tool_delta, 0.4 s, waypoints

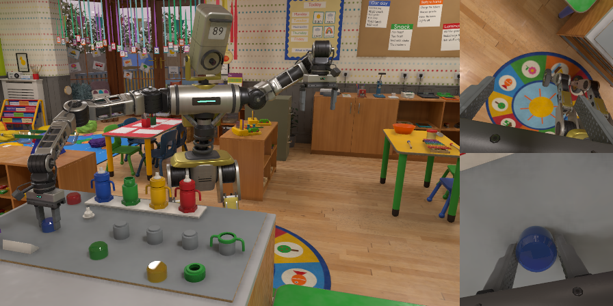R -588 545 1079, 0 100 0, -95 0 30, 49. L 329 201 1356, 0 100 0, -98 0 -21, 110. Base. Camera 571, 0 27 96, 100 0 0

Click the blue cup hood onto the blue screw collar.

R483498462500500500496 B500500500
